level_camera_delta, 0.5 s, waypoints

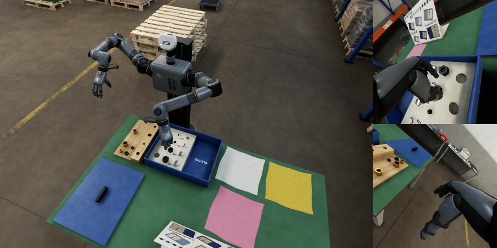R -542 925 1091, 0 100 0, -38 0 -92, 96, tips 17 -13 122, 29 106 123, 6 107 125, -18 107 121. L -100 1022 713, 0 100 1, -46 0 89, 21, tips 17 -21 124, 26 -73 125, 6 -44 75, -13 -40 67. Base. Camera 1985, 2 76 65, 100 -3 0

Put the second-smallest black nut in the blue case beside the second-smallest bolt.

R500500500 L296499492500519500501t500500500i500500500m500500499r500500500 B500500500
